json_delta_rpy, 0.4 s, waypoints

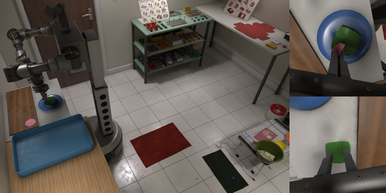R 388 -181 58, 0 0 -100, 99 17 0, 28. L 346 36 101, 0 0 -100, -83 55 0, 3. Base. Camera 185 1646 1376, -31 -67 -67, -91 42 1

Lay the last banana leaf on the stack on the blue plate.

{"right": {"position": {"x": 8.5, "y": -24.1, "z": -4.1}, "rotation": {"roll": 0.0, "pitch": -0.2, "yaw": -7.6}}, "left": {"position": {"x": -30.9, "y": -7.9, "z": -3.7}, "rotation": {"roll": 0.1, "pitch": 0.4, "yaw": -7.3}, "grip": 0.00}, "base": {"forward": -0.1, "left": 0.0, "turn_left": 0.0}}
